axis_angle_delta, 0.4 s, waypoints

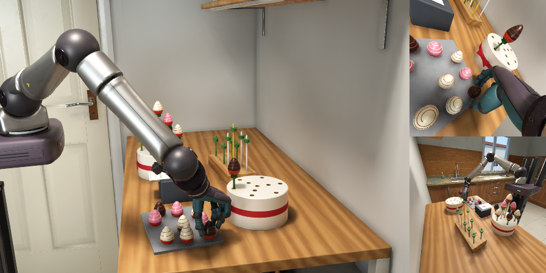R 523 -339 38, 0 0 -100, 79 61 0, 40, tips 15 19 124, 23 74 125, 6 74 125, -10 41 66, -21 39 60. Base. Camera 289 -1302 550, 22 94 -26, 97 -24 -3

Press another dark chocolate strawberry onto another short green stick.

position: 0.0 0.0 -0.7; rotation: -0.70 -0.71 -0.12 0.1; gripper: 1.3; thumb: 0.1 1.4 -0.1; index: 0.0 -1.1 -0.1; middle: 0.0 -1.0 -0.1; ring: 0.0 0.0 -0.2; little: 0.0 0.0 -0.2
base: 0.0 0.0 0.0
